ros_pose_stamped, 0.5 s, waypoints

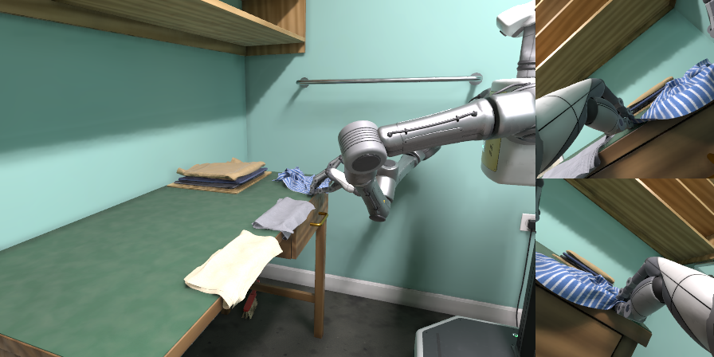R 645 -188 825, 82 3 -58, 58 2 82, 0, tips 16 34 134, 24 50 134, 7 51 135, -12 52 132. L 647 28 821, 82 -3 -58, -58 3 -82, 0, tips 17 -44 135, 26 -55 136, 7 -51 135, -11 -51 131. Base. Camera 353 1207 1171, 36 -90 -25, -93 -37 -1
right_pose: {position: {x: 0.6450, y: -0.1882, z: 0.8247}, orientation: {x: 0.618, y: 0.637, z: 0.331, w: 0.320}}
right_gripper: {position: 0.0000}
right_thumb: {thumb_x: 0.0158, thumb_y: 0.0339, thumb_z: 0.1343}
right_index: {index_x: 0.0241, index_y: 0.0497, index_z: 0.1342}
right_middle: {middle_x: 0.0068, middle_y: 0.0507, middle_z: 0.1352}
right_ring: {ring_x: -0.0116, ring_y: 0.0517, ring_z: 0.1318}
left_pose: {position: {x: 0.6468, y: 0.0278, z: 0.8215}, orientation: {x: -0.615, y: 0.640, z: -0.330, w: 0.321}}
left_gripper: {position: 0.0000}
left_thumb: {thumb_x: 0.0174, thumb_y: -0.0442, thumb_z: 0.1349}
left_index: {index_x: 0.0261, index_y: -0.0551, index_z: 0.1361}
left_middle: {middle_x: 0.0071, middle_y: -0.0506, middle_z: 0.1348}
left_ring: {ring_x: -0.0112, ring_y: -0.0510, ring_z: 0.1315}
base: {forward: 0.0000, left: 0.0000, turn_left: 0.000}

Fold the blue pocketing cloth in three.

right_pose: {position: {x: 0.6460, y: -0.1879, z: 0.8265}, orientation: {x: 0.616, y: 0.637, z: 0.333, w: 0.321}}
right_thumb: {thumb_x: 0.0175, thumb_y: 0.0507, thumb_z: 0.1293}
right_index: {index_x: 0.0226, index_y: 0.0437, index_z: 0.1315}
right_middle: {middle_x: 0.0061, middle_y: 0.0468, middle_z: 0.1331}
right_ring: {ring_x: -0.0116, ring_y: 0.0525, ring_z: 0.1317}
left_pose: {position: {x: 0.6466, y: 0.0278, z: 0.8216}, orientation: {x: -0.615, y: 0.640, z: -0.330, w: 0.321}}
left_thumb: {thumb_x: 0.0241, thumb_y: -0.0897, thumb_z: 0.1083}
left_index: {index_x: 0.0175, index_y: -0.0277, index_z: 0.1213}
left_middle: {middle_x: 0.0047, middle_y: -0.0381, middle_z: 0.1271}
left_ring: {ring_x: -0.0112, ring_y: -0.0512, ring_z: 0.1316}
base: {forward: 0.0000, left: 0.0002, turn_left: 0.000}
